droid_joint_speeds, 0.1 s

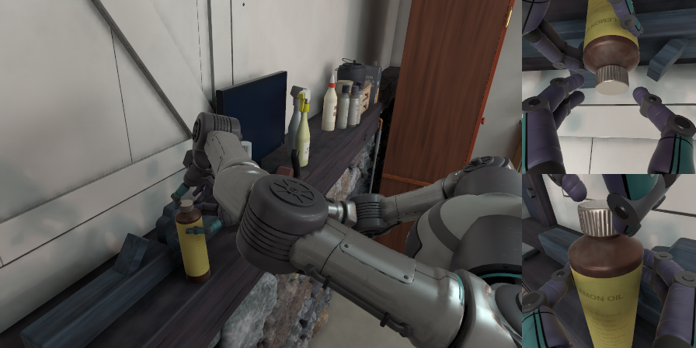R joints 52 10 132 79 -151 -27 102, 513 41 136, 77 63 -13, 64 -77 4, 43, tips 0 -28 96, 8 26 96, -8 25 96. L joints 106 8 84 52 88 72 123, 512 44 188, 49 -10 -87, 20 98 0, 37, tips 0 24 96, 8 -24 97, -8 -24 97. Torso joints 747. Camera 119 489 509, 43 -80 -42, -88 -47 1

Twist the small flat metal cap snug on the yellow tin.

[-0.02, -0.01, -0.01, -0.04, 0.00, 0.05, -0.01, 0.67, 0.000, 0.000, 0.000, 0.000, 0.000, 0.000, 0.000, 0.000, 0.000, -0.05, 0.03, -0.03, 0.05, -0.03, -0.06, 0.02, 0.64, 0.000, 0.000, 0.000, 0.000, 0.000, 0.000, 0.000, 0.000, 0.000, 0.000]
